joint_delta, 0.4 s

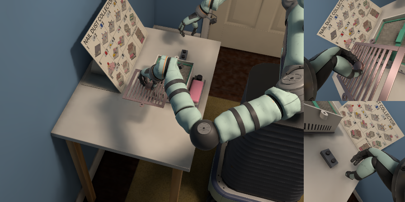R joints 58 82 -68 117 64 -50 63, 495 -279 97, 0 0 -100, 96 29 0, 30, tips 13 18 104, 20 60 105, 5 60 105. L joints 67 53 -56 101 75 -74 58, 571 129 148, 0 1 -100, -90 43 0, 24, tips 13 -20 104, 20 -57 105, 5 -56 105. Torso joints 221. Base. Camera 324 983 1166, 16 -60 -78, -96 -27 1

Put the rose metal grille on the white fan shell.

R500500500500500501500501t500500500i500500500m500500500 L536402457548453406667485t501485496i499508498m500507497 B500500500
